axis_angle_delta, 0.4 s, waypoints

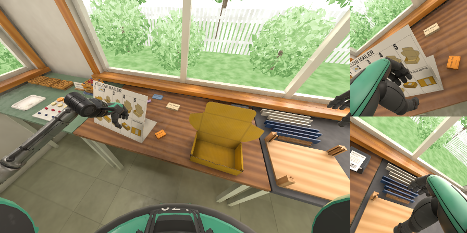R 384 -594 1132, 0 -1 -100, 87 -49 0, 87, tips 15 -4 125, 21 98 126, 4 98 125, -13 98 122, -28 97 106. L 457 247 1010, 0 0 -100, -99 14 0, 42, tips 15 -18 124, 21 -75 125, 4 -75 126, -12 -75 121, -28 -78 110. Base. Head 0 45. Camera 89 -3 1433, 69 0 -73, -1 -100 0

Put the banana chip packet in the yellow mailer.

right position: 0.1 0.1 0.1; rotation: 0.97 0.25 -0.02 0.3; gripper: 8.7; thumb: 0.0 0.0 0.0; middle: 0.0 0.0 0.0; ring: 0.0 0.0 0.0; little: 0.0 0.2 0.0
left position: 0.1 0.1 -0.1; rotation: -0.85 0.52 -0.07 0.1; gripper: 4.3; thumb: 0.0 0.0 0.0; middle: 0.0 -0.1 -0.1; ring: 0.0 -0.1 0.0; little: 0.0 0.0 0.0
base: 5.3 6.5 13.0
